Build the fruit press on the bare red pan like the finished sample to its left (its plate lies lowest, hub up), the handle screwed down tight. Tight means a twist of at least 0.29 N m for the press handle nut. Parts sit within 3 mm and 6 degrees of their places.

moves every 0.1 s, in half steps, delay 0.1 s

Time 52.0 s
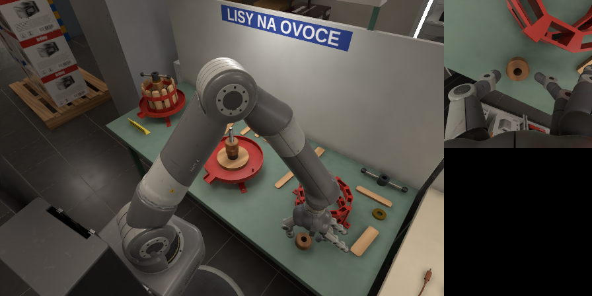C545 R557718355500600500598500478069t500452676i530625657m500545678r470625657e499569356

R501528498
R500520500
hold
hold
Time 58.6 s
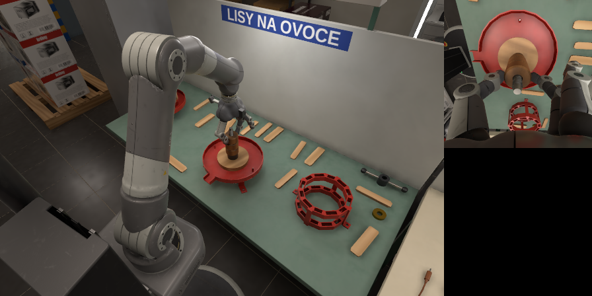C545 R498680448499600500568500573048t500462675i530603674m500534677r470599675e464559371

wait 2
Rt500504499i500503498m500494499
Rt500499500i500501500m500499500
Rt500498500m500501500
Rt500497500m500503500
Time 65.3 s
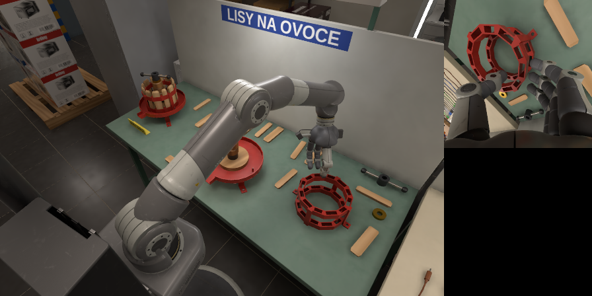C545 R581697413499593463502537593043t500466676i530532678m500533678r470533678e509596383

R500534500497498500500
R500538500
R500534500
R501526498
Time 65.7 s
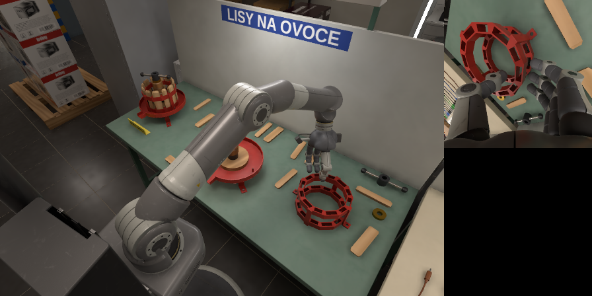C545 R582703413499592462501538592043t500466676i530532678m500533678r470533678e510600385

R500514500
R500506500
hold
hold
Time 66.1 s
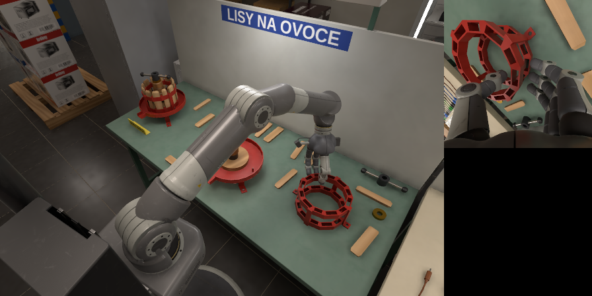C545 R582707413499593462501538593043t500466676i530532678m500533678r470533678e511602385

hold
Rt500504500i500496500m500495500r500495500
hold
Rt500504500i500496500m500495500r500495500
Rt500504501i500496501m500495500r500495500
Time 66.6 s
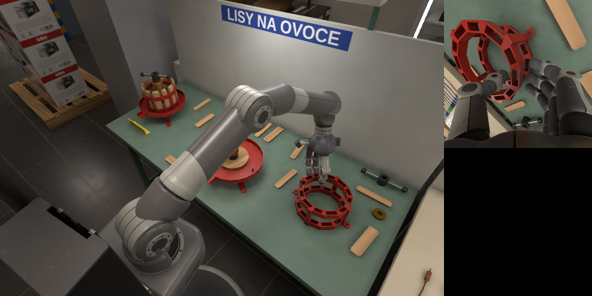C545 R582707413500593462501538593037t500469676i530529678m500529678r470529678e511602385

Rt500504501i500496501m500495500r500495500
Rt500505500i500495500m500495500r500495500
Rt500506500i500494500m500495500r500495500
Rt500506500i500494500m500495500r500495500
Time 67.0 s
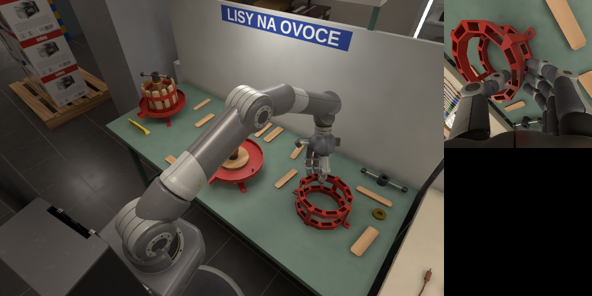C545 R582707413500593462501538593027t500473676i530524678m500523678r470523678e511602385

Rt500506500i500495500m500495500r500495500
Rt500501500i500494500m500495500r500494500
Ri500499500m500499500r500494500
Rr500494499
Rt500508498i500497499m500496499r500498499
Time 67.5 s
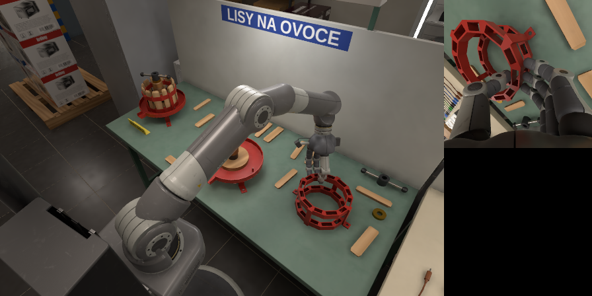C545 R582707413500593462501538593021t500475677i530519679m500520679r470517679e511602385

Rt500516494i500492497m500492497r500495497
Rt500519493i500490497m500490497r500494497
Rr500493497
R499494502i500491497
R499486502500500500500t500517493r500492497
R494472501t500518492i500490496m500489496
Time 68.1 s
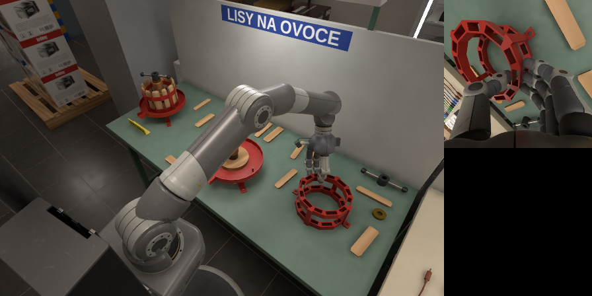C545 R582707413499593463501537593018t500478676i530518678m500519679r470516678e511602385

R487454500t500521492i500489496m500488496r500491497
R471444505t500523490i500488495m500487495r500490496
R454436510
R442434513i500489496
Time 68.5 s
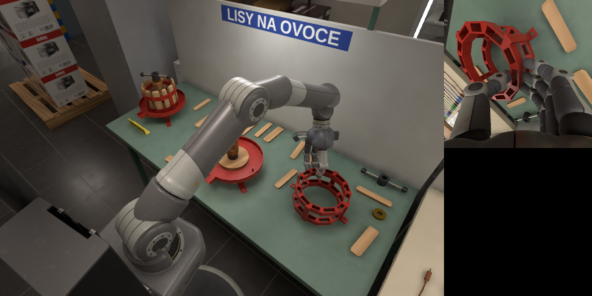C545 R577698414500593464501536593018t500477677i530517678m500518678r470516677e507595383

R436436513m500488496
R436438510494500501500
R436438510
R437438512494500501500
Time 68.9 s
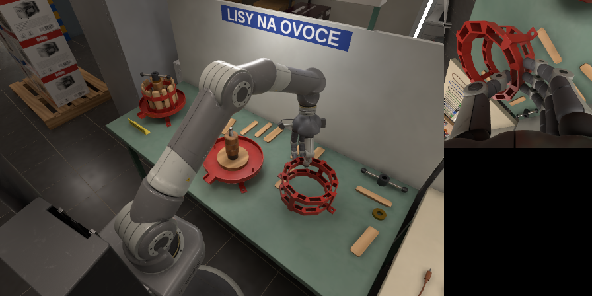C545 R565686416500593464501536593018t500477677i530517678m500518678r470515677e497582381

R436438513
R436438513494498501500
R436438510
R436438510
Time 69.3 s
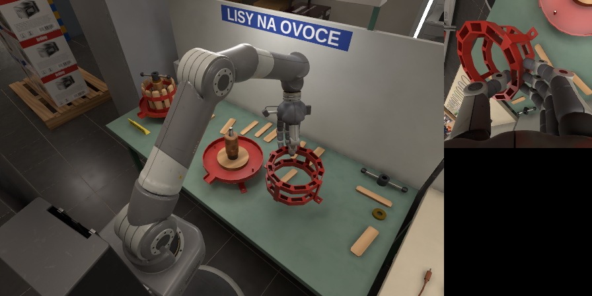C545 R549671420501593463500537593018t500477677i530517678m500518678r470515677e487573378

R437440512
R437438512493500502500
R436438513
R437438512
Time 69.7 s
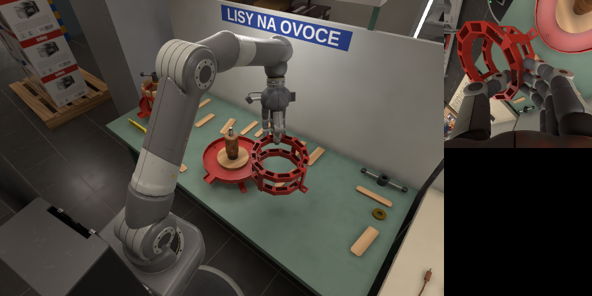C545 R535658422500593462499538593018t500477677i530517678m500518678r470515677e478566374

R437440512
R437442512494498501500
R439444516
R442450525
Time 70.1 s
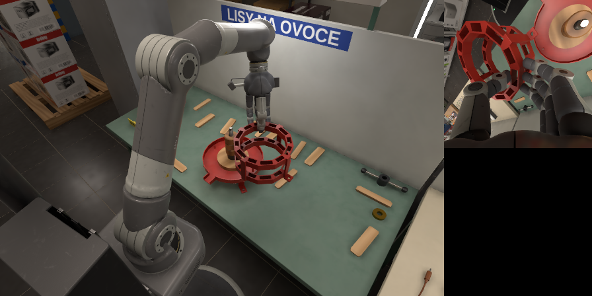C545 R522646425501592462499538592018t500477677i530517678m500518678r470515677e470561370

R449462536
R456476549494500501500
R460488563494498501500
R464498571
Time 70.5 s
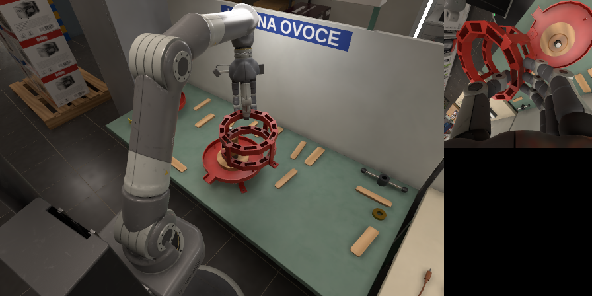C545 R511638434501592461498539592018t500477677i530517678m500518678r470515677e466560372

R468504576
R468506579
R470506580496498499500
R469506578
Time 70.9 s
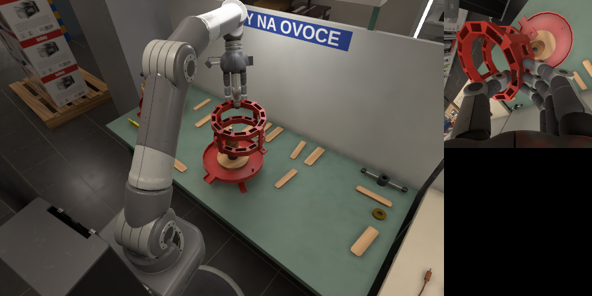C545 R504640452501592460497540592018t500477677i530517678m500518678r470515677e467569385

R471508576t500525489r500492497
R475516564
R481532546
R489546527
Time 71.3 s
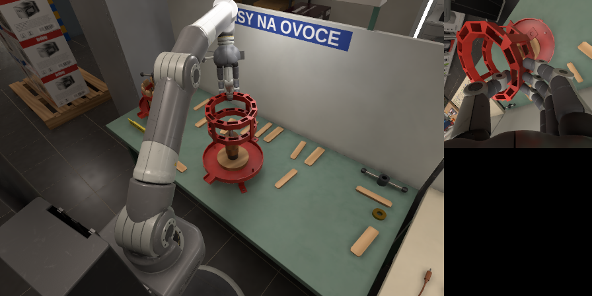C545 R498642466501592460497540591018t500477677i530517678m500518678r470516677e467582400

R495560509
R500568500497500500500
R501572496
R501570496497500500500
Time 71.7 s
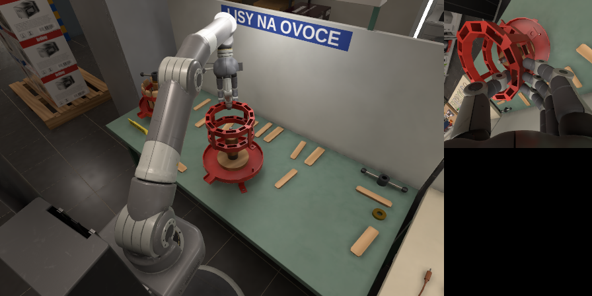C545 R497657470501591459497541591018t500477677i530517678m500518678r470516677e467587404

R500568497
R498566499e513520510
R498566499e514522511
R500554497
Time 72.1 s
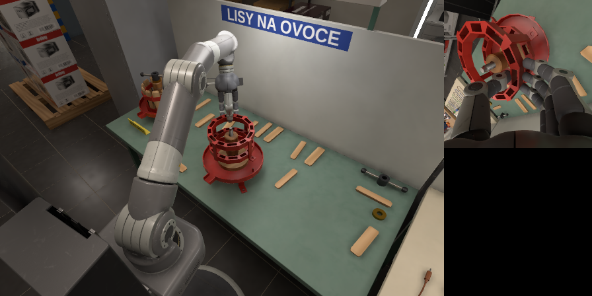C545 R497674470501591459497541591018t500477677i530517678m500518678r470516677e470590405

R500532497
R498516499
hold
hold
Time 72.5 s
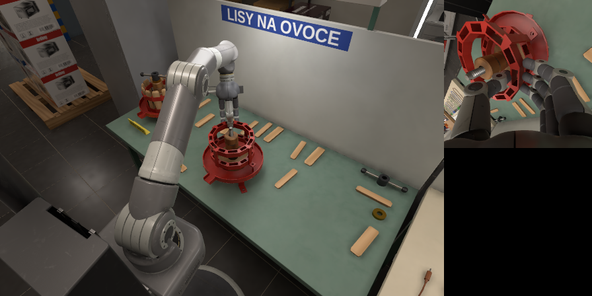C545 R497681470501591459497541591018t500477677i530517678m500518678r470516677e471592406

hold
R500496497496500499500
hold
R498498499493500499500
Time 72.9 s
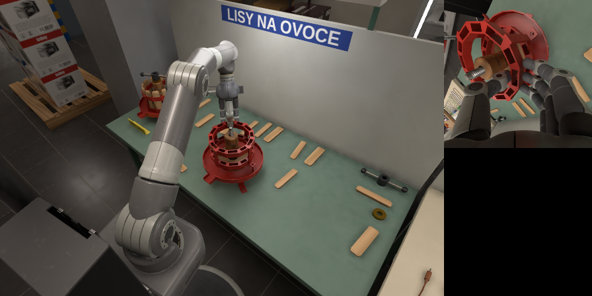C545 R497681470501591459497541591018t500477677i530517678m500518678r470516677e471592406

R498502499492500501500
R500508500492500501500
R503512500490500500500
R501514498490500500500
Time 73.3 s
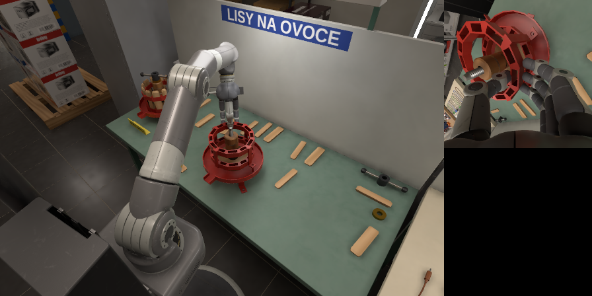C545 R497683470501590456497544590018t500477677i530517678m500518678r470516677e471595408

R501516498
R501516498
R500516497
R500518497
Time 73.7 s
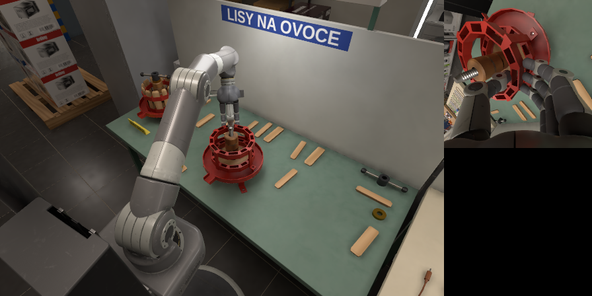C545 R497687470501589454497546589018t500477677i530517678m500518678r470516677e471599410

R500516497
R500514497
R500512497
R500508497
